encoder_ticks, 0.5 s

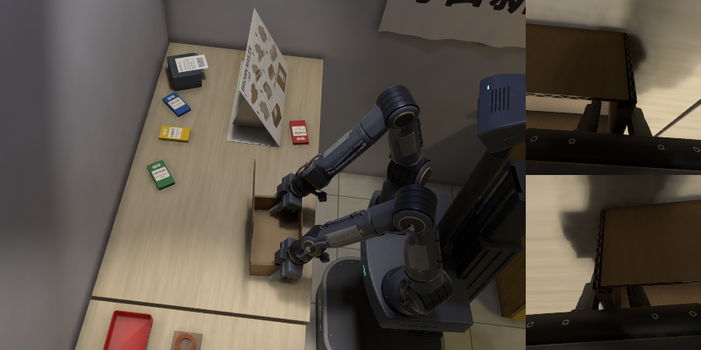R joints -48 33 -35 121 -56 13 68, 480 -115 26, 52 -2 -86, -1 100 -3, 31. L joints -53 35 -42 120 -25 13 40, 474 121 25, 47 3 -88, -3 100 2, 31. Torso joints 383. Base. Camera 558 813 1485, -2 -58 -81, -100 -5 6
1500,2428,1648,3421,1416,2190,2816,31,1448,2447,1570,3408,1764,2198,2507,31,383,0,0,2048

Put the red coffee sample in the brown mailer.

1510,2249,1725,3367,1564,2463,2739,78,1383,2247,1574,3349,1776,2504,2431,16,383,0,0,2048
